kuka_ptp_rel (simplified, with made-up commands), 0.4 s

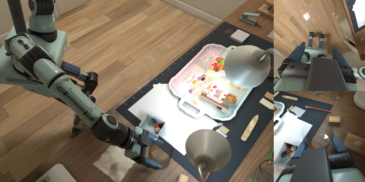R joints 50 38 13 57 33 29 -67, 485 -620 55, 75 -11 -65, -14 -99 1, 78. L joints -50 27 1 45 -24 114 40, 297 -18 366, 0 0 -100, 0 -100 0, 94. Torso joints 193. Camera 411 -936 798, 1 63 -78, 100 -2 0

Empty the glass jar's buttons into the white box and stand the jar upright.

R: PTP_REL {A1 0.07, A2 0.22, A3 0.15, A4 0.33, A5 0.16, A6 -0.56, A7 -0.34}
R: GRIP(68.1)
